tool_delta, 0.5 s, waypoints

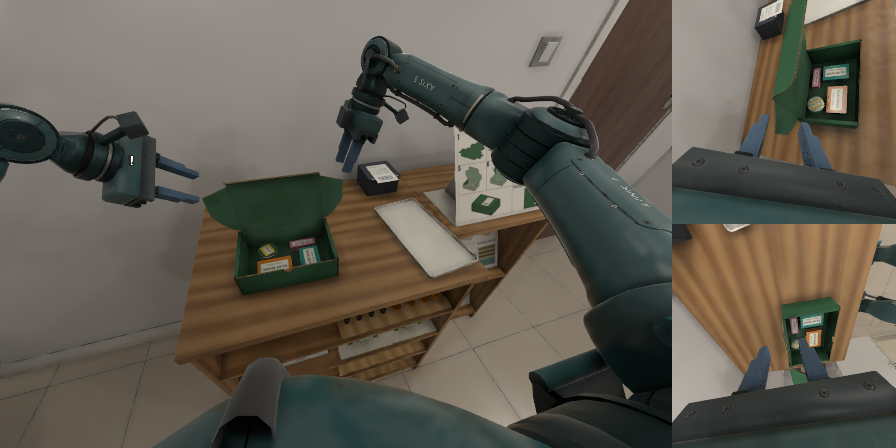R 19 265 511, -32 95 -8, 30 2 -95, 40. L -282 252 388, 43 71 56, 16 55 -82, 42. Base. Head -15 42. Camera 499, 0 67 74, 100 0 0

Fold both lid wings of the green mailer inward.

R502492498500499505500 L466475502446477465500 B500500500
